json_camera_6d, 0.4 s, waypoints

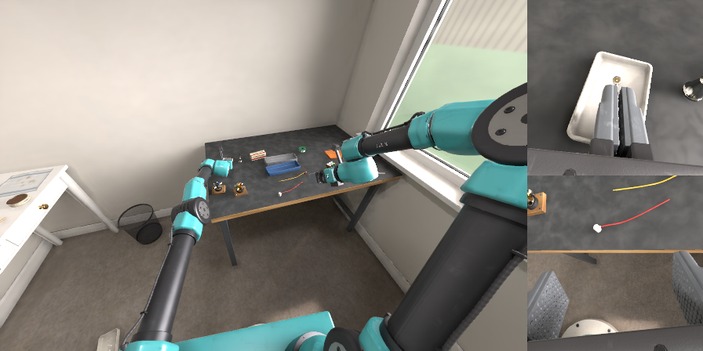R 245 1 750, -41 11 91, 88 -20 42, 94. L -250 -88 1162, -9 -27 96, 100 0 10, 2. Camera 739, 0 -75 -66
{"right": {"position": [0.245, 0.001, 0.750], "rotation": [-0.228, -0.974, 0.013, 0.884, -0.202, 0.422], "gripper": 0.094}, "left": {"position": [-0.250, -0.088, 1.162], "rotation": [0.026, -0.963, -0.268, 0.995, 0.000, 0.098], "gripper": 0.002}}

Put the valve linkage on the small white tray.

{"right": {"position": [0.245, 0.001, 0.750], "rotation": [-0.228, -0.974, 0.013, 0.884, -0.202, 0.422], "gripper": 0.094}, "left": {"position": [-0.249, -0.083, 1.167], "rotation": [0.026, -0.963, -0.267, 0.995, 0.000, 0.097], "gripper": 0.013}}
